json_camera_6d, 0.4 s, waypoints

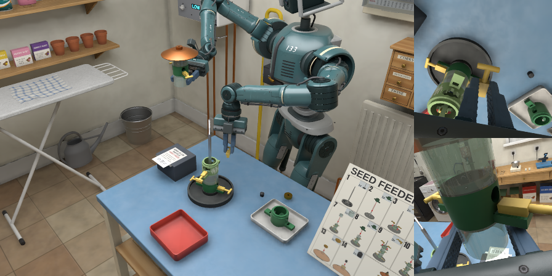R -97 -217 1354, -47 63 -62, -88 -24 41, 57. L 79 40 1303, -3 92 39, 96 13 -24, 13. Base. Camera 1788, -2 -84 -54
{"right": {"position": [-0.097, -0.217, 1.354], "rotation": [-0.110, -0.738, -0.666, -0.876, -0.244, 0.415], "gripper": 0.057}, "left": {"position": [0.079, 0.040, 1.303], "rotation": [0.274, -0.371, 0.887, 0.961, 0.135, -0.241], "gripper": 0.013}, "base": [0.000, 0.000, 0.000]}

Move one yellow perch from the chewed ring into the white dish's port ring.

{"right": {"position": [-0.096, -0.217, 1.353], "rotation": [-0.104, -0.741, -0.663, -0.881, -0.242, 0.408], "gripper": 0.049}, "left": {"position": [0.159, 0.110, 1.265], "rotation": [-0.324, -0.355, 0.877, 0.942, -0.205, 0.265], "gripper": 0.008}, "base": [0.000, 0.000, -0.001]}
